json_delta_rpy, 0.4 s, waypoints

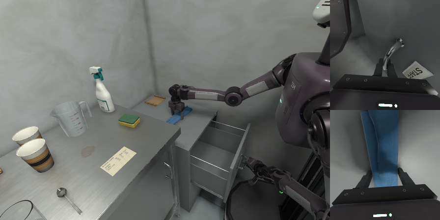R 667 -242 724, -4 1 -100, -94 34 4, 73. L 187 -131 526, 45 -68 -58, 69 -15 71, 12. Base. Camera 329 652 1401, 37 -76 -54, -92 -38 -9

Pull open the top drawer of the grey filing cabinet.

{"right": {"position": {"x": -0.9, "y": 0.6, "z": 0.0}, "rotation": {"roll": 0.0, "pitch": -0.2, "yaw": 0.0}, "grip": 0.59}, "left": {"position": {"x": -41.3, "y": 9.8, "z": -1.4}, "rotation": {"roll": -0.2, "pitch": 0.3, "yaw": -0.5}, "grip": 0.00}, "base": {"forward": -0.2, "left": 0.0, "turn_left": 0.0}}
